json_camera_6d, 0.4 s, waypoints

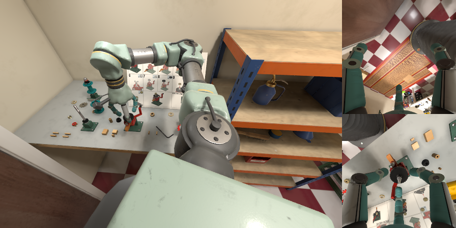R -189 1 546, 0 69 72, -41 -66 63, 54, tips 0 -35 147, 30 17 147, -31 17 147. L -412 400 -20, -1 70 72, 37 -67 65, 142, tips 0 82 147, 71 -41 147, -71 -41 147. Base. Head -68 46. Camera 506, 0 -69 -72
{"right": {"position": [-0.189, 0.001, 0.546], "rotation": [-0.912, 0.295, -0.286, -0.411, -0.658, 0.631], "gripper": 0.054, "thumb": [0.000, -0.035, 0.147], "index": [0.030, 0.017, 0.147], "middle": [-0.031, 0.017, 0.147]}, "left": {"position": [-0.412, 0.400, -0.020], "rotation": [-0.929, -0.272, 0.252, 0.370, -0.666, 0.648], "gripper": 0.142, "thumb": [0.000, 0.082, 0.147], "index": [0.071, -0.041, 0.147], "middle": [-0.071, -0.041, 0.147]}, "base": [0.000, 0.000, 0.000], "head": [-1.192, 0.800]}

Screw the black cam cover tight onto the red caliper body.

{"right": {"position": [-0.189, 0.006, 0.552], "rotation": [-0.441, 0.645, -0.624, -0.897, -0.319, 0.304], "gripper": 0.055, "thumb": [0.000, -0.035, 0.147], "index": [0.030, 0.018, 0.147], "middle": [-0.031, 0.017, 0.147]}, "left": {"position": [-0.413, 0.401, -0.020], "rotation": [-0.929, -0.268, 0.254, 0.370, -0.669, 0.645], "gripper": 0.142, "thumb": [0.000, 0.082, 0.147], "index": [0.071, -0.041, 0.147], "middle": [-0.071, -0.041, 0.147]}, "base": [0.000, 0.000, 0.000], "head": [-1.190, 0.800]}
